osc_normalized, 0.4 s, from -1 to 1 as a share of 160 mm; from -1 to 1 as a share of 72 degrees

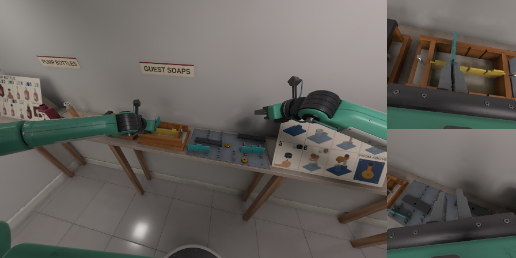R 636 -244 1043, 75 35 -57, 42 -91 0, 18. L 661 264 917, 76 -11 -64, -14 -99 0, 3. Base. Camera 139 6 1350, 76 6 -65, 8 -100 0

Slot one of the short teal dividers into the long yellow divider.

[0.000, 0.000, 0.000, 0.000, 0.000, 0.000, 0.68, -0.001, -0.007, -0.012, 0.000, 0.000, 0.000, 1.00, 0.000, 0.000, 0.000]
